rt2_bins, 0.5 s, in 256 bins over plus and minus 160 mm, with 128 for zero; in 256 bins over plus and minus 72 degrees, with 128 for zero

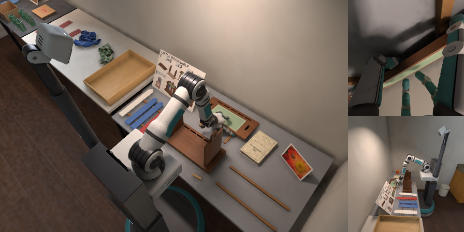R 672 5 36, 67 -1 -75, 75 0 67, 48, tips 0 -32 147, 113 -37 128, 18 26 147, -19 26 147, -113 -38 129. Base. Camera -163 -482 1365, 40 46 -79, 67 -74 -9

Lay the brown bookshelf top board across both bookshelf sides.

0 144 128 129 128 126 128 178 128 127 129 127 128 128 128 128 128 128 128 128 128 129 128 128 128 128
